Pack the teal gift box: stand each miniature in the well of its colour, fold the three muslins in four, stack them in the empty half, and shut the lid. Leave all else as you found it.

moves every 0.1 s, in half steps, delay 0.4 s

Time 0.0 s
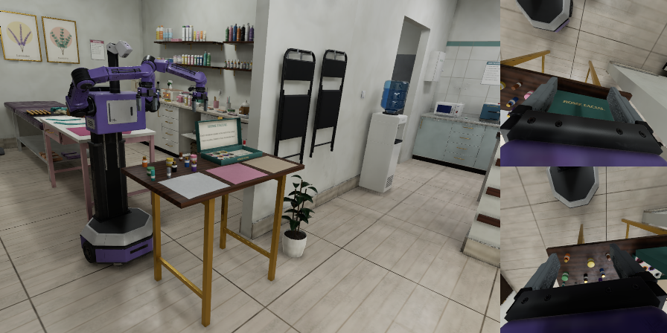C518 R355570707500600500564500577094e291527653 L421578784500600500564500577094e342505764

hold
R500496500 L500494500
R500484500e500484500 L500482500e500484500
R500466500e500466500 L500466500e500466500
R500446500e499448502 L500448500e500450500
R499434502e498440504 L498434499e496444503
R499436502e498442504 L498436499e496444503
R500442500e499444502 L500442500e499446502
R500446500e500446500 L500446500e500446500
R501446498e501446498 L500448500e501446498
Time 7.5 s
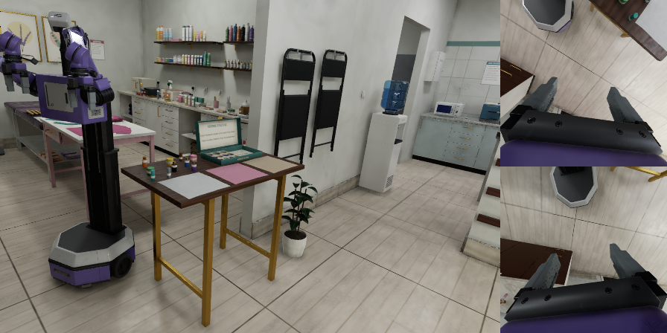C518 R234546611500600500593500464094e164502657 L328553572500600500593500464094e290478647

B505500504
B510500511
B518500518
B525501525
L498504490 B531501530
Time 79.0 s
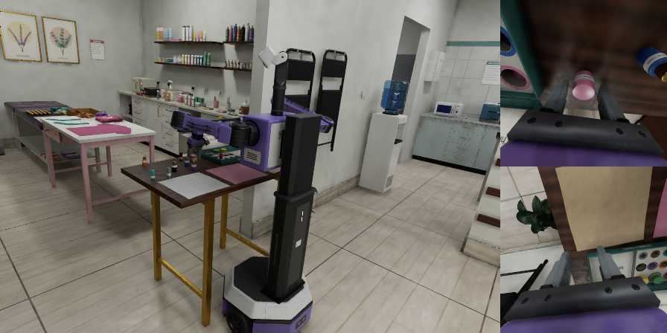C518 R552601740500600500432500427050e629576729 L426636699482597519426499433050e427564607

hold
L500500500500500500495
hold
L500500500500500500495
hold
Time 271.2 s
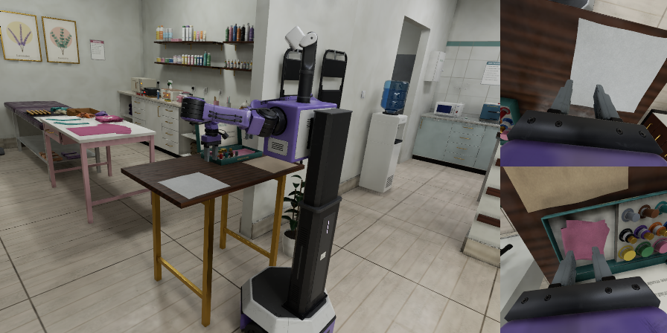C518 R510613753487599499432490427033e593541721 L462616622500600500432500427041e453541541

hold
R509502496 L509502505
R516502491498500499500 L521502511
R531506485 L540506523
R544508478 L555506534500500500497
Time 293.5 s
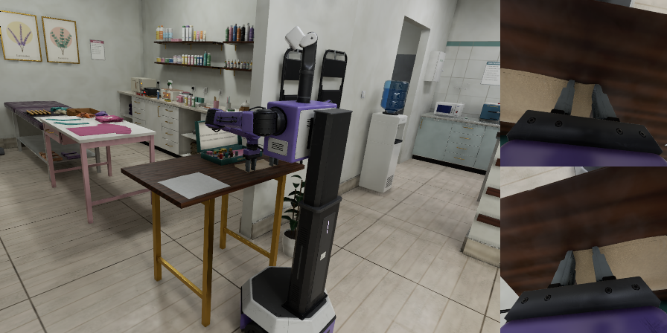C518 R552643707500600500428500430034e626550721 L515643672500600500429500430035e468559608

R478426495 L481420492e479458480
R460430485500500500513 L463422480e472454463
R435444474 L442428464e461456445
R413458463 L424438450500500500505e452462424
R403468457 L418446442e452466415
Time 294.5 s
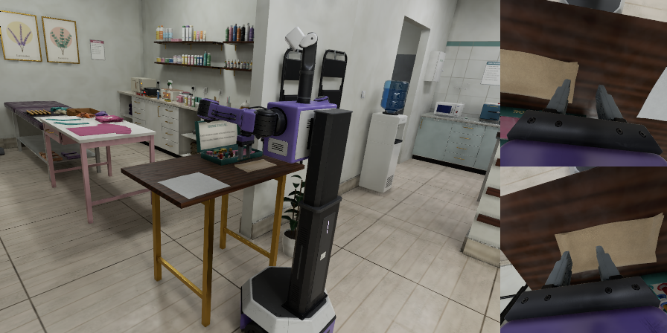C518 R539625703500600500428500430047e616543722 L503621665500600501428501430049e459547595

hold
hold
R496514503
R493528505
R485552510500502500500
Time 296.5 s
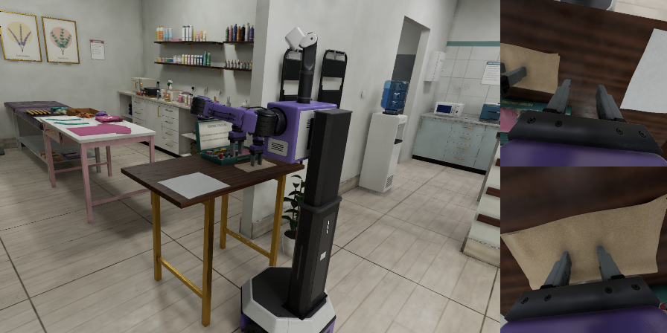C518 R524643700500600500427500432050e595549723 L494616657500600500428500430049e455544585

Re502510501
hold
hold
hold
hold
R500506500500500500494
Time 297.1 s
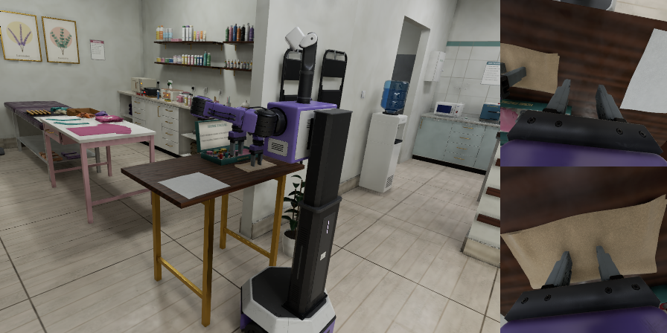C518 R524643700500600500427500432047e595550723 L494616657500600500428500430049e455544585

hold
hold
hold
R502506501500500500493
hold
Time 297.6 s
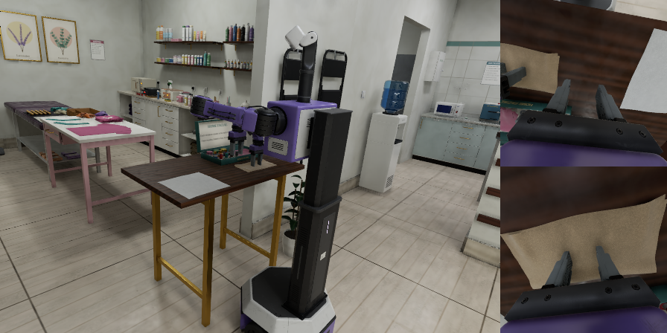C518 R524643700500600500427500432042e595550723 L494616658500600500428500430049e455543585

R502506501500500500494
hold
R502506501500500500493
hold
R500506500498500499494
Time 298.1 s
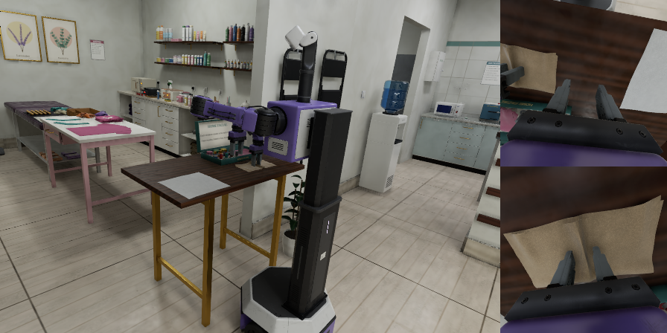C518 R524643700500600500427500432030e595550723 L494616657500600501428500430049e455543585

hold
R500506500500500500493
hold
R502506501500500500494
R502506501500500500494
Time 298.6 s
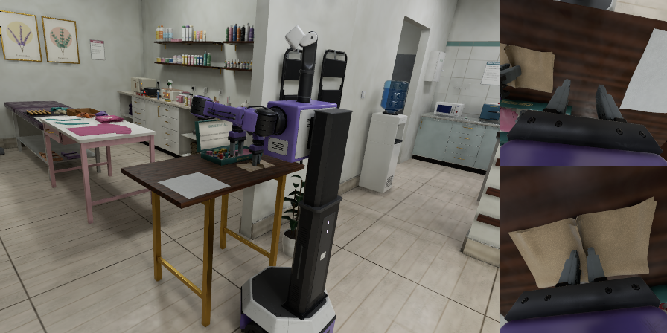C518 R524643700500600500427500432018e595550723 L494616657500600501428500430049e455543585

R502506501500500500495
R502506501501500498495
R502506501501500498495
hold
hold
hold
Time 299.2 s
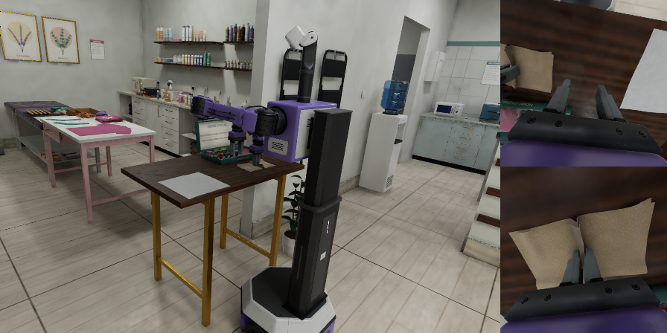C518 R524643699499600500427500431011e595550723 L494616657500600500428500430049e455543585

R502506501500500500510
R502506501500500500506
hold
R502506501500500500497
hold
hold
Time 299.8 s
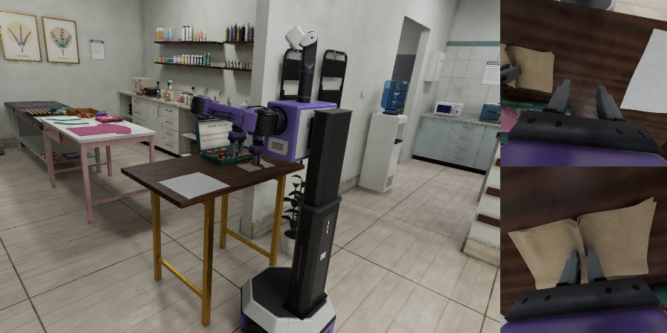C518 R524643699500600500427500431020e595550723 L494616657500600500428500430049e455543585

R502506501498500499509
hold
hold
hold
R502506501500500500509
hold
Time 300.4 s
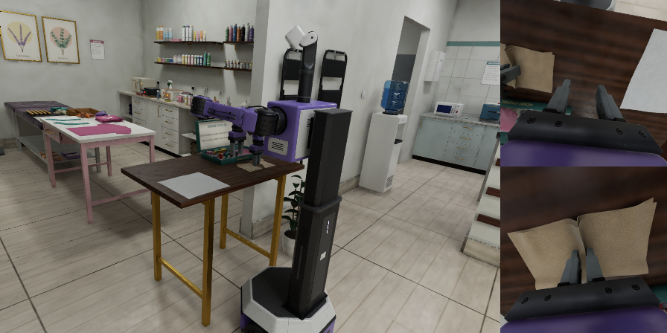C518 R524643699500600500427500431018e595550723 L494616657500600500428500430049e455543585

hold
hold
R502506501500500500508
hold
hold
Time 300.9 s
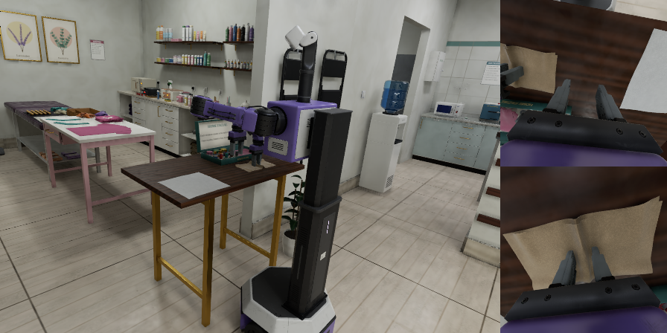C518 R524643699500600500427500431032e595550723 L494616657500600501428500430049e455543585

hold
R502506501500500500508
hold
hold
hold
R501502503
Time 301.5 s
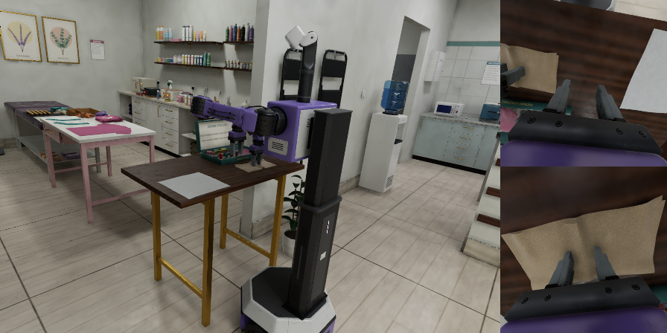C518 R524643699500600500427500431039e595550723 L494616657500600501428500430049e455543585

R502498501
R501492503500502500493
R500488500
R500488500
hold
R500496500
hold
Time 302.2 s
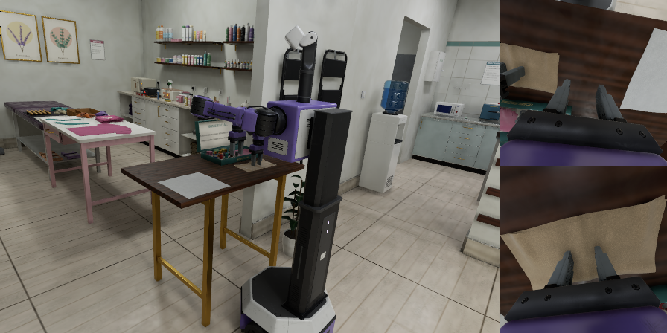C518 R524643700500600500427500432040e596550723 L493616658500600500428500430049e455543585

R500498500500500500492
R500500500
hold
hold
hold
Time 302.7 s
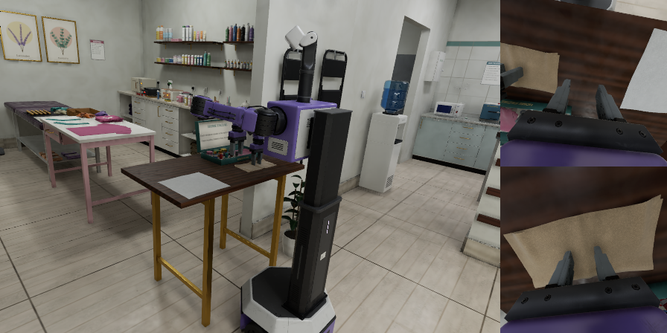C518 R524641700500600500427500432040e596549723 L493616658500600500428500430049e455543585

hold
R500504500
R500510500
R502514501
R502514501
hold
R500506500
R500506500500500500494
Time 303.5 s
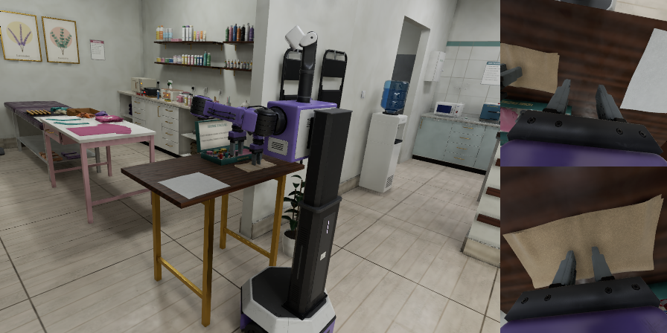C518 R524642700500600500427500432032e596549723 L493616658500600500428500430049e455543585

hold
hold
hold
R501506498498500499493
hold
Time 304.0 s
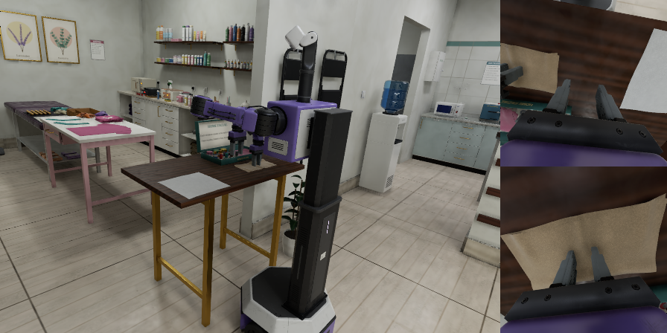C518 R524643700500600500427500432026e595550723 L494616657500600501428500430049e455543585

hold
hold
R502506501500500500494
hold
R502506501500500500495
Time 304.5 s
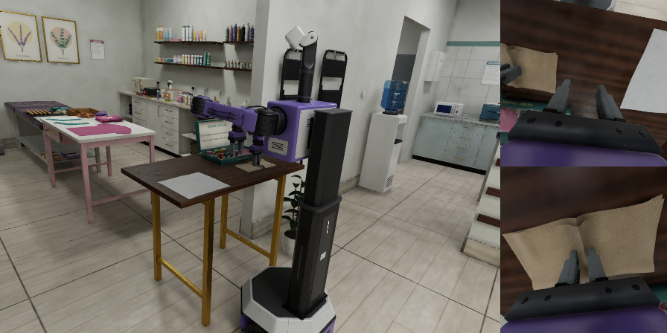C518 R524643700500600500427500432020e595550723 L494616658500600500428500430049e455543585

hold
R502506501501500498495
R500506500501500498495
hold
hold
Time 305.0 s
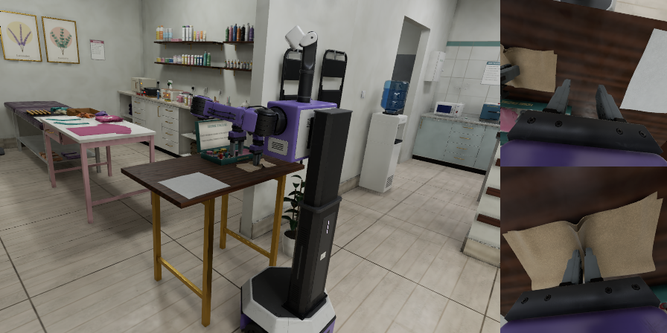C518 R524643700500600500427500432011e595550723 L494616657500600501428500430049e455543585

R502506501500500500495
hold
hold
hold
hold
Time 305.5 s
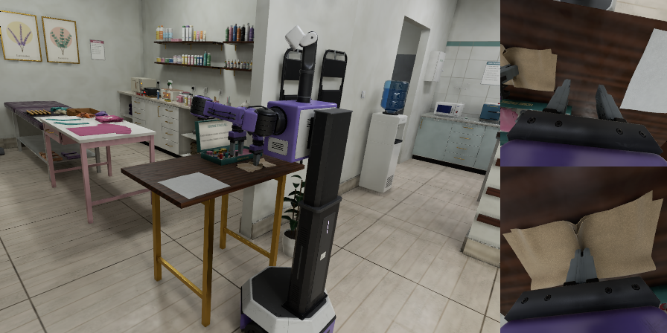C518 R524643700500600500427500432002e595550723 L494616657500600500428500430049e455543585

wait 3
R502500501
R502494501
R502488501
R500480500
R501478498e511496501
R501480498
hold
R499494502
hold
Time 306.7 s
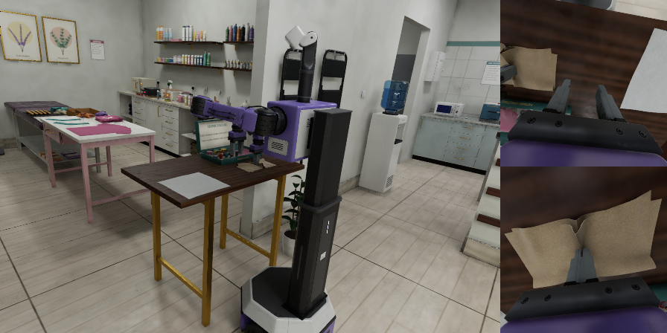C518 R524642700500600500427500432002e595549723 L493616658500600500428500430049e455543585

hold
hold
R500506500
R500512500
R500516500
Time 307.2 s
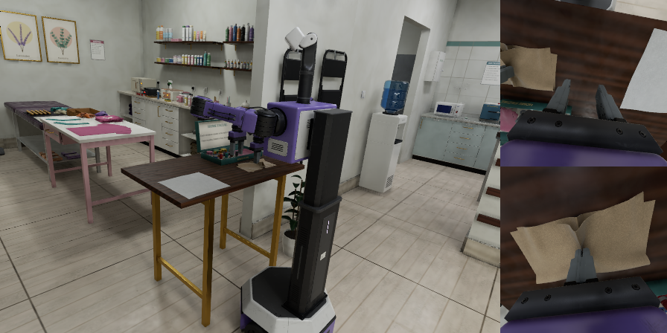C518 R524639700500600500427500432002e597548723 L493616658500600500428500430049e455544585

R500516500500500500514
R501512498
R501508498
hold
R500500500500500500514
hold
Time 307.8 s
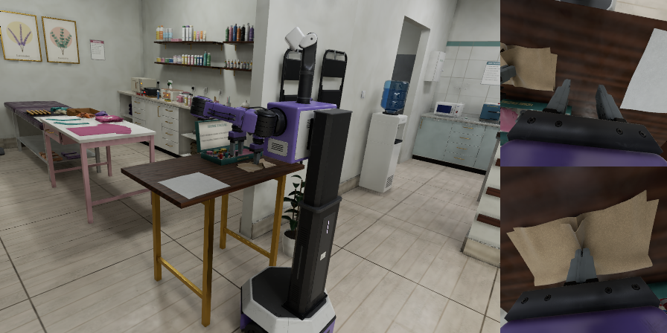C518 R524641700500600500427500432003e596549723 L493616658500600500428500430049e455544585

R500498500500500500511
hold
hold
hold
R500502500
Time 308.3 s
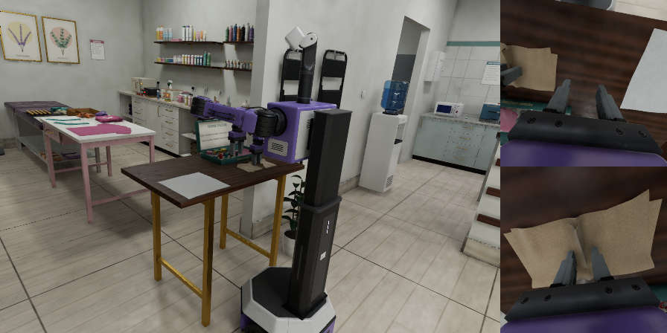C518 R524642700500600500427500432030e596550723 L493616658500600500428500430049e455544585

R500506500
R500508500
R500510500
R500508500
R500506500
R500506500500500500494
hold
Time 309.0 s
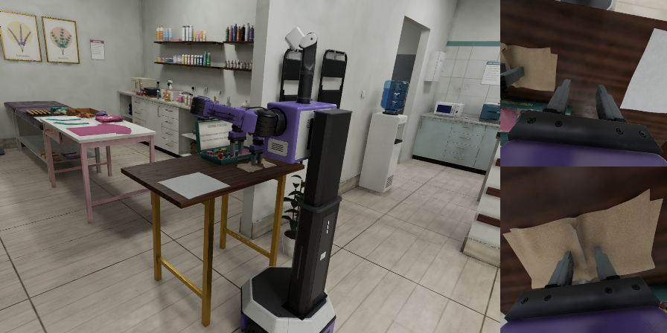C518 R524643700500600500427500432041e595550723 L493616658500600500428500430049e455544585

hold
hold
R500506500500500500493
hold
R500506500500500500494
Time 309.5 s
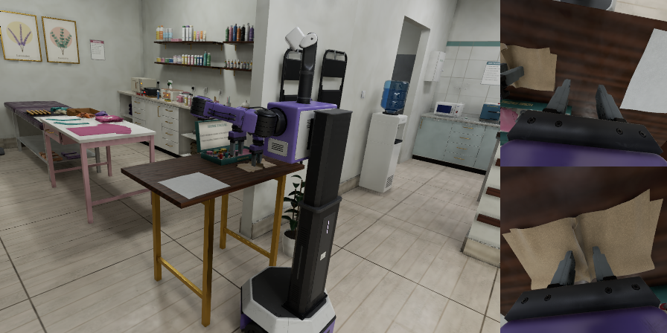C518 R524643700500600500427500432035e595550723 L494616657500600500428500430049e455544585

hold
R502506501500500500494
hold
R502506501500500500494
hold
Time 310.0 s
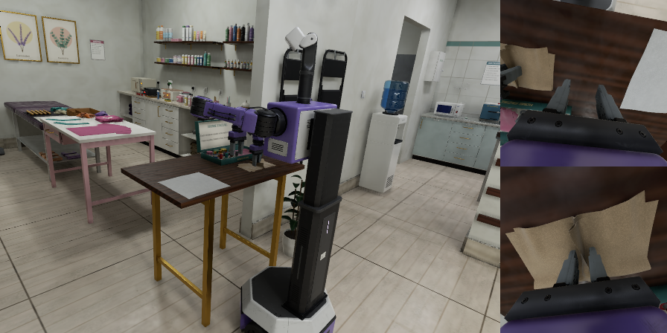C518 R524643700500600500427500432023e595550723 L494616657500600500428500430049e455544585

R500506500500500500494
R500506500500500500494
hold
hold
hold
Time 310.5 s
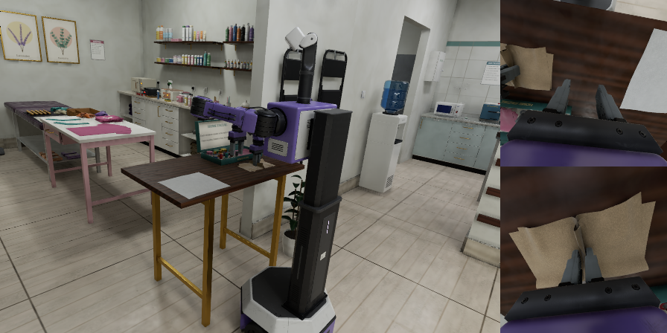C518 R524643700500600500427500431013e595550723 L494616657500600500428500430049e455544585

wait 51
R500500500
R500492500
R500482500500500500495
R500470500
R501464498
R501462498e509488500
R500468500
R500476500
R500486500
